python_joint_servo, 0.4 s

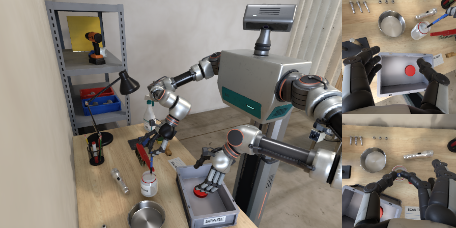R joints 63 21 -72 109 -147 93 -23, 562 -19 221, 59 7 -80, 14 -99 2, 5, tips 0 -12 145, 23 78 145, 0 10 147, -23 78 145. L joints 71 65 -85 133 -126 58 -31, 453 195 223, 47 -33 -82, -31 -93 19, 83, tips 0 51 145, 23 -49 147, 0 -50 147, -23 -49 147. Torso joints 886. Base. Camera 811 666 757, -39 -81 -43, -90 43 3
right.servo_j([1.103, 0.365, -1.252, 1.897, -2.567, 1.621, -0.401])
right.gripper.move(0.005)
right.move_thumb(0.000, -0.012, 0.145)
right.move_index(0.023, 0.078, 0.145)
right.move_middle(0.000, 0.010, 0.147)
right.move_ring(-0.023, 0.078, 0.145)
left.servo_j([1.242, 1.137, -1.487, 2.317, -2.198, 1.009, -0.534])
left.gripper.move(0.083)
left.move_thumb(0.000, 0.051, 0.145)
left.move_index(0.023, -0.049, 0.147)
left.move_middle(0.000, -0.050, 0.147)
left.move_ring(-0.023, -0.049, 0.147)
torso.move(0.886)
base.move(0.000, 0.000, 0.000)

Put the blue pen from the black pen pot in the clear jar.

right.servo_j([1.006, 0.381, -1.342, 1.883, -2.730, 1.511, -0.340])
right.gripper.move(0.000)
right.move_thumb(0.000, -0.005, 0.142)
right.move_middle(0.000, -0.001, 0.142)
left.servo_j([1.242, 1.137, -1.487, 2.318, -2.199, 1.010, -0.533])
left.gripper.move(0.084)
left.move_thumb(0.000, 0.052, 0.145)
left.move_index(0.023, -0.050, 0.147)
